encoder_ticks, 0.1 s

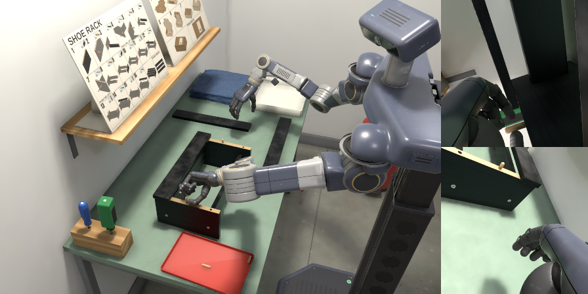R joints 57 56 -42 55 70 -90 -73, 532 -423 140, 0 1 -100, 60 80 1, 80, tips 15 -1 124, 21 95 125, 4 95 125, -13 94 121, -28 96 107. L joints 14 78 -124 83 11 -91 54, 588 173 147, 37 83 -41, -92 38 -5, 7, tips 17 -31 107, 18 -63 108, 6 -44 74, -10 -40 64, -21 -39 58. Torso joints 641. Base. Camera 205 1004 1093, 23 -75 -62, -95 -30 0
2695,2680,1575,2672,2844,1023,1219,80,15,-1,124,21,95,125,4,95,125,-13,94,121,-28,96,107,2207,2930,639,2989,2172,1018,2664,7,17,-31,107,18,-63,108,6,-44,74,-10,-40,64,-21,-39,58,641,0,0,2048

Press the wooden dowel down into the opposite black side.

2695,2680,1575,2672,2844,1023,1219,81,15,-1,124,21,95,125,4,95,125,-13,94,121,-28,96,107,2208,2933,642,2993,2173,1016,2662,7,17,-31,107,18,-63,108,6,-44,74,-10,-40,66,-21,-39,59,641,0,0,2048
